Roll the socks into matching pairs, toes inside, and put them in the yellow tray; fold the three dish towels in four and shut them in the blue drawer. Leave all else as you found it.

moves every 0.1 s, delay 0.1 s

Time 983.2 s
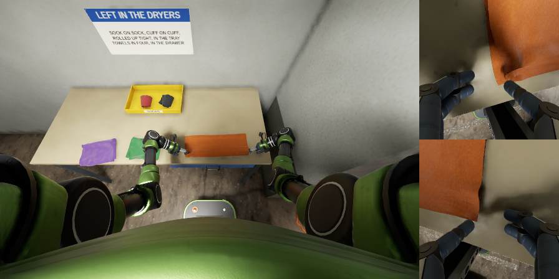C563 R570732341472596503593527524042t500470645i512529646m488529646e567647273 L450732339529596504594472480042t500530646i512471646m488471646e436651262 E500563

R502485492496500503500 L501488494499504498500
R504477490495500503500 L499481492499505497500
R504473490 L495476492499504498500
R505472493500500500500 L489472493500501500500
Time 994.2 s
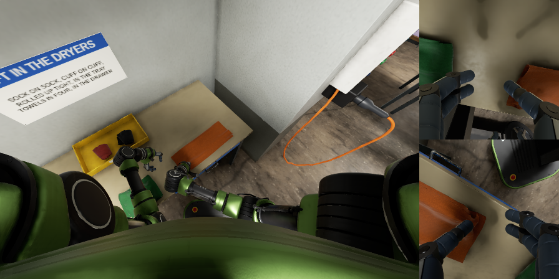C563 R466720306502600506471506405046t500468645i512531646m488531646e539653251 L422716322513599492564498577042t500530646i512471646m488471646e448654240 E500563

B503542439
B503537448
B502531456
B501524466
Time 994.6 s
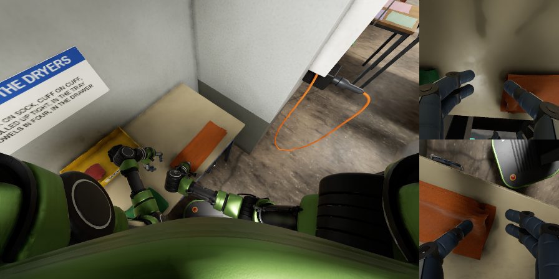C563 R467719306502600506472506404046t500468645i512531646m488531646e540653252 L422716322513599492564498577042t500530646i512471646m488471646e449654239 E500563

B501516476
B501509486
hold
hold
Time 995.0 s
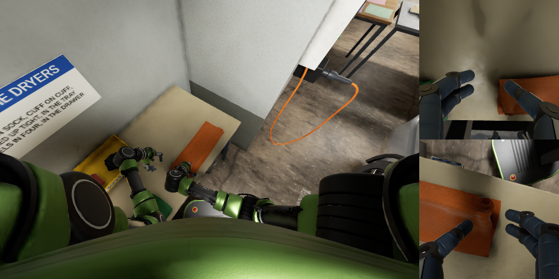C563 R467720301502600506473506404046t500468645i512531646m488531646e542653248 L422716316513599492562498578042t500530646i512471646m488471646e451654234 E500563

hold
hold
hold
R499504499
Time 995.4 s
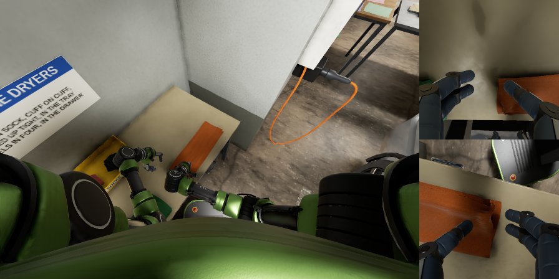C563 R466719301502600506474506404046t500468645i512531646m488531646e540653249 L421716316513599492562498578042t500530646i512471646m488471646e450654234 E500563

R499509499 L498499499
R499513499 L498499499
R499514500 L497499499
R498514500 L497499499500499500500
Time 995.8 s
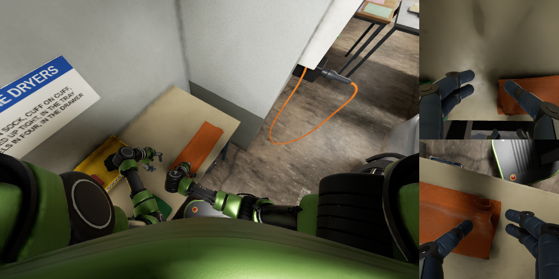C563 R467722301502600506474506404046t500468645i512531646m488531646e540653249 L421716316513599492562498578042t500530646i512471646m488471646e450654234 E500563

R498514500
R499511499 L498499499
hold
hold
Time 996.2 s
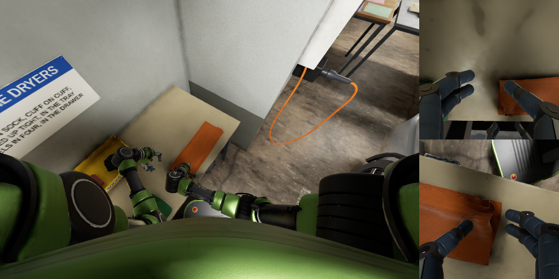C563 R465726301502600506474506404046t500468645i512531646m488531646e538652250 L420716316513599492561498579042t500530646i512471646m488471646e450654235 E500563

hold
R501499499
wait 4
R502499500
hold
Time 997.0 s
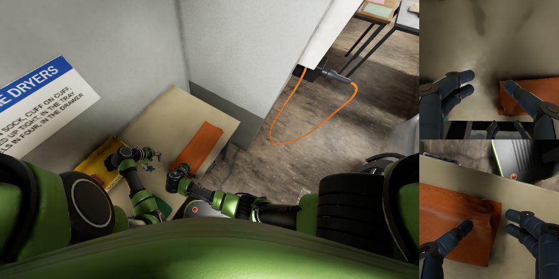C563 R465727301502600506474506404046t500468645i512531646m488531646e538652250 L420716316513599492561498579042t500530646i512471646m488471646e450654235 E500563

hold
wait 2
R500502498
R500505498
R499509498
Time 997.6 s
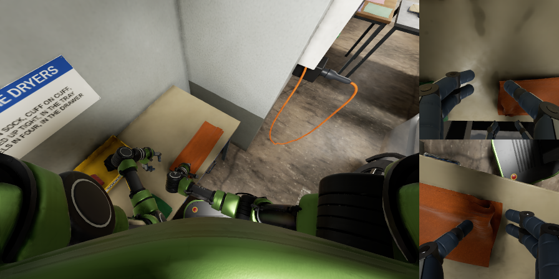C563 R466727301502600506474506404046t500468645i512531646m488531646e538652250 L420716316513599492561498579042t500530646i512471646m488471646e450654235 E500563

R499512498499499500500
R499514498
R499514498499500501500
R500513499499500501500
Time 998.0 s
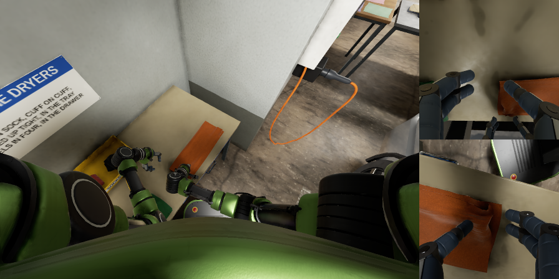C563 R465731301502600505474505403046t500468645i512531646m488531646e536652250 L420716316513599492561498579042t500530646i512471646m488471646e450654235 E500563

R501512499
R501510499499500501500
R501509499
R501507499
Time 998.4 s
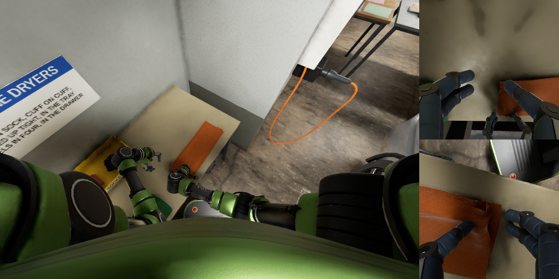C563 R465734301501600504474504403046t500468645i512531646m488531646e536652251 L420716316513599492561498579042t500530646i512471646m488471646e450654235 E500563

R501505500499500500500
hold
hold
hold
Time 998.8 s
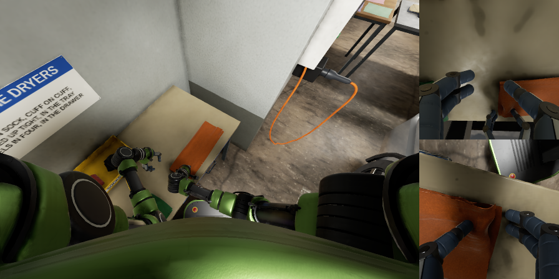C563 R465736301501600503474503403046t500468645i512531646m488531646e535652251 L420716316513599492561498579042t500530646i512471646m488471646e450654235 E500563

hold
R502501500501500500500t500504500i500496500m500496500 L501499500
R502501501502500500500
Rt500505500
R502501502502500499500t500504500i500496500m500496500
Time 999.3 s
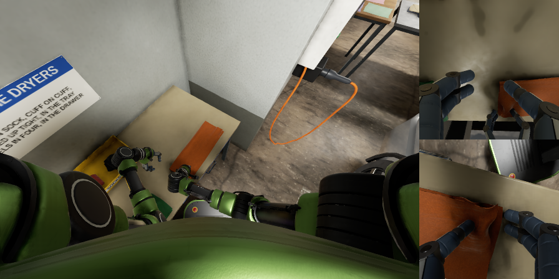C563 R465736301501600503474503403041t500471645i512529646m488529646e535652251 L420716316513599492561498579042t500530646i512471646m488471646e450654235 E500563

R502501502502500499500t500504500i500496500m500496500
R503501502503500499500t500504500m500496500
R503501502t500504500i500496500m500496500
R503501502503500499500t500504500i500496500m500496500
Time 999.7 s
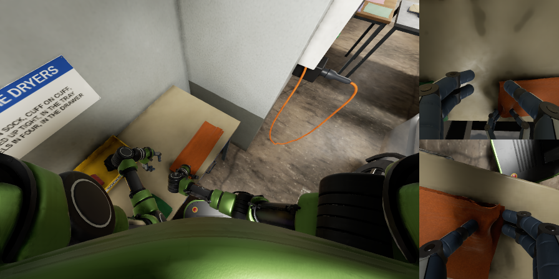C563 R465736302501600505474505403033t500476645i512527646m488525646e535652251 L420716316513599492561498579042t500530646i512471646m488471646e450654235 E500563

R502501502t500504500m500496500
R502501502t500504501i500496501m500496501
R502501503502500500500t500504501i500496501m500496501
R502501503503500500500t500505500m500496500
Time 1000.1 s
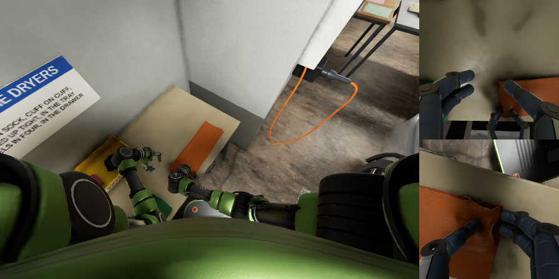C563 R465736303502600507474507404023t500481646i512523646m488520647e535652251 L420716316513599492561498579042t500530646i512471646m488471646e450654235 E500563

R503502503t500506500i500495500m500495500
R503502502503500499500t500506499i500495500m500495500
R503502502t500506500m500495500
R503502502503500499500t500505500i500496500m500495500
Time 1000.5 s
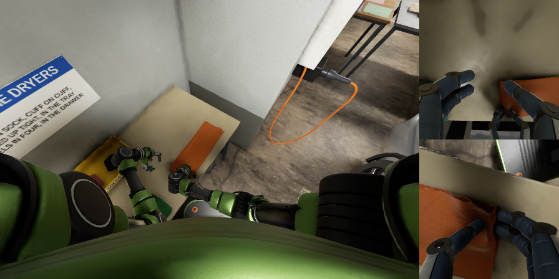C563 R466736304502600509475509404013t500487646i512519646m488516646e535652251 L420716316513599492561498579042t500530646i512471646m488471646e450654235 E500563

R502501502t500505500i500496500m500495500
R502502502t500506500m500495500
Rt500506500i500496501m500495500
R502502501t500506500i500496501m500495500
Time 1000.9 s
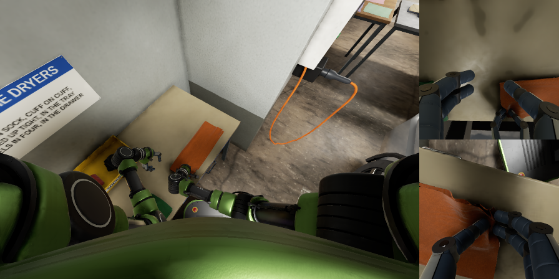C563 R466736305503599511475511404004t500492646i512515646m488511647e535651251 L420716316513599492561498579042t500530646i512471646m488471646e450654235 E500563

Rt500506500i500496501m500495500
Rt500502499i500495500m500494499
R502502499t500501499i500494500m500493499
Ri500493499m500492499
Ri500493499
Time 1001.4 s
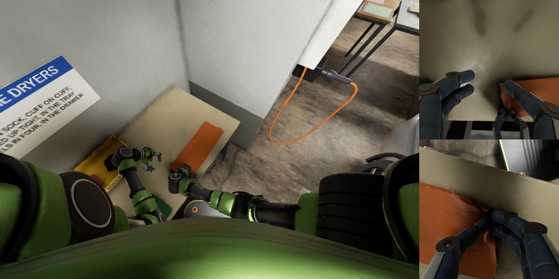C563 R466736305503599511475512404000t500494647i512510647m488508648e534651251 L420716316513599492561498579042t500530646i512471646m488471646e450654235 E500563

Ri500493499m500497499
Ri500493499
Ri500493499
Rt500508496i500494497m500493497
R502502499501500500500t500516492i500488494m500486494
R502501499502500503500t500524486i500482490m500480490
R503499499503500506500t500525485i500480490m500479489
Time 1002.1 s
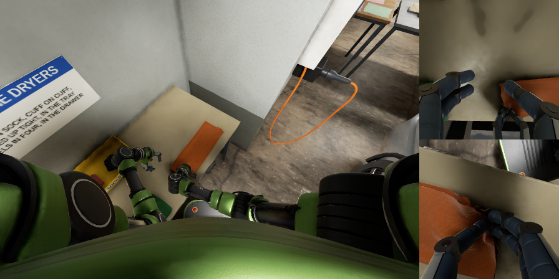C563 R466736305503599511475512404000t500493646i512507647m488507648e535651251 L420716316513599492561498579042t500530646i512471646m488471646e450654235 E500563

R503496499504500511500
R503493499504499515500
R503491499505499518500
R503490498506499519500
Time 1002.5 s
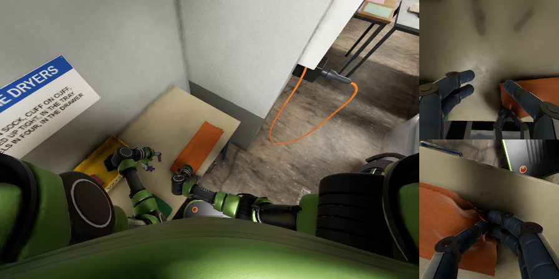C563 R466735305494599515474513404000t500495645i512507647m488506647e540653249 L420716316513599492561498579042t500530646i512471646m488471646e450654235 E500563

R503491497506499520500
R502492496506499519500
R502494496505499516500
R501496496504499513500
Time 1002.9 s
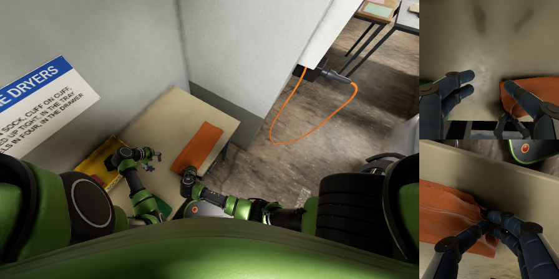C563 R466732304474594520472513405000t500495645i512507647m488506647e551654245 L420716316513599492561498579042t500530646i512471646m488471646e450654235 E500563

hold
hold
hold
R500499499
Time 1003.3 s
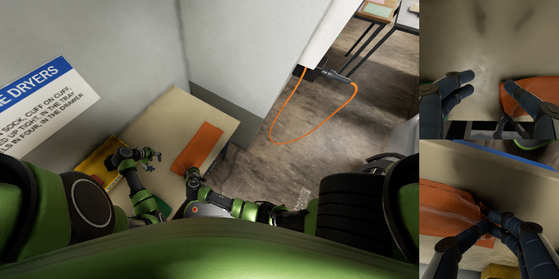C563 R466731304464590523472513405000t500495645i512507647m488506647e556654242 L420716316513599492561498579042t500530646i512471646m488471646e450654235 E500563

hold
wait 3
L505500499
L509501498
L515503498
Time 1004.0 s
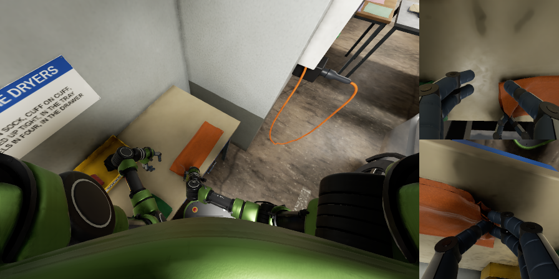C563 R466731304463590523472513405000t500495645i512507647m488506647e556654242 L420716316513599492561498579042t500530646i512471646m488471646e450654234 E500563

L520505497
L524507497501502501500
L525509497502503502500
L526511497503504503500
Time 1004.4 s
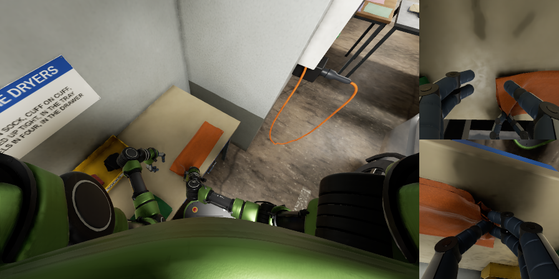C563 R466731304463590523472513405000t500495645i512507647m488506647e556654242 L426718315512599492562498578042t500530646i512471646m488471646e451653232 E500563

L525513497503505503500
L525516497503505503500
L524518497503505503500
L522519497503505503500
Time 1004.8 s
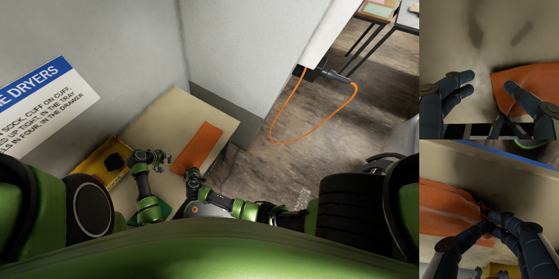C563 R466731304463590523472513405000t500495645i512507647m488506647e556654242 L433722315509599495566498575042t500530646i512471646m488471646e452653227 E500563

L520519497503505502500
L516517498503504502500
L513514498
L508509499502502501500
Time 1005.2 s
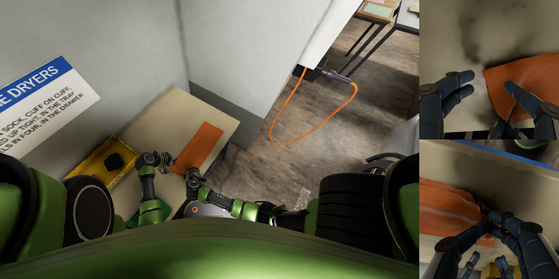C563 R466731304463590523472513405000t500495645i512507647m488506647e556654242 L439728315506600497570498572042t500530646i512471646m488471646e451652224 E500563

hold
hold
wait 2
L500502499500498500500
L500504498501496500500
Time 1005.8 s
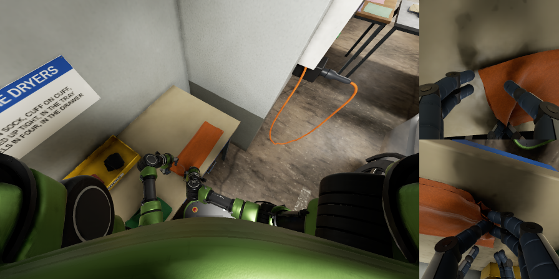C563 R466731304463590523472513405000t500495645i512507647m488506647e556654242 L441730315505600498571498571042t500530646i512471646m488471646e451652224 E500563

L500507498501493500500
L500509497502492500500
L501510498501493500500
L501510498501495500500
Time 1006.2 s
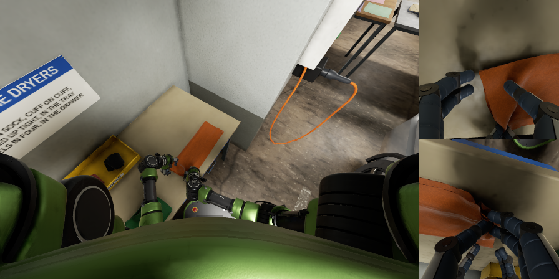C563 R466731304463590523472513405000t500495645i512507647m488506647e556654242 L440732314505600499567497575042t500530646i512471646m488471646e451652223 E500563

L501509500500497501500
L500508500
L500507500
hold
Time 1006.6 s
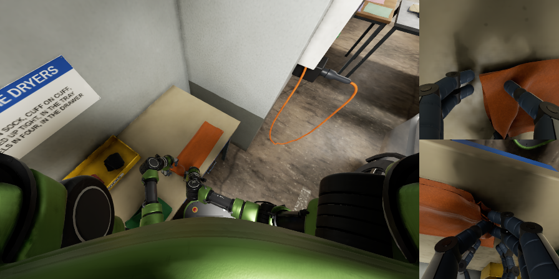C563 R466731304463590523472513405000t500495645i512507647m488506647e556654242 L441735314505600500563497578042t500530646i512471646m488471646e451652222 E500563

hold
L501501499
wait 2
L501501500t500496500i500503500m500504500
Lt500495500i500504500
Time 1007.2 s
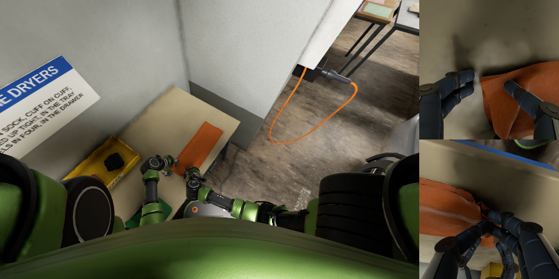C563 R466731304463590523472513405000t500495645i512507647m488506647e556654243 L440736314504600500563497578042t500530646i512471646m488471646e451652223 E500563

L502500501t500495500m500504500
L502500501t500495500i500504500m500504500
L502500502t500495500i500504500m500504500
L502500501501500499500t500495500i500504500m500504500
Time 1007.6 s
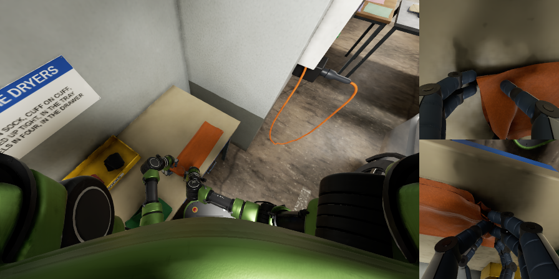C563 R466731304463590523472513405000t500495645i512507647m488506647e556654243 L441736315504600500563497578031t500524646i512474646m488476646e450652223 E500563

L502500501t500495500m500504500
L502500501t500495500i500504501m500504500
L502500501t500495500m500504500
L502500501501500499500t500495500i500504500m500504500
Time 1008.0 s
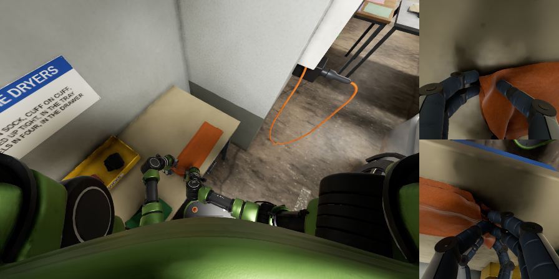C563 R466731304463590523472513405000t500495645i512507647m488506647e556654242 L441736315505600500563497578022t500518646i512478646m488480646e450652223 E500563

L502501501t500495500i500505500m500504500
L502501501t500495500i500505500m500504500
L503501501t500495500i500505500m500504500
L503500501501500499500t500495500i500504500m500504500
